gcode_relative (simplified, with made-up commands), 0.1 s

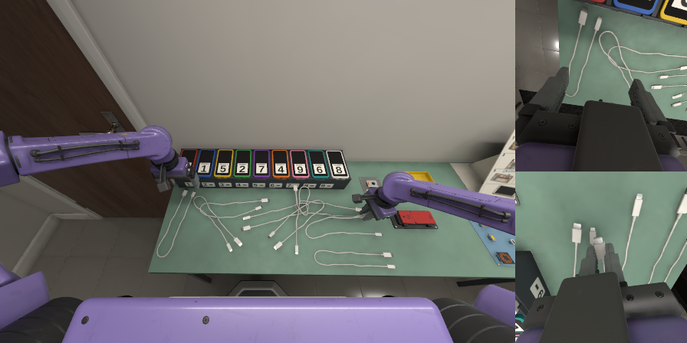R 401 -403 859, 0 -1 -100, -98 -17 0, 15. L 460 258 978, 0 0 -100, 0 -100 0, 94. Base. Head 0 55. Camera 122 0 1542, 57 0 -82, 0 -100 0

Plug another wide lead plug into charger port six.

T1 G91 G1 X6.1 Y20.0 Z0.3 A-0.1 B0.0 C5.1 S0.0
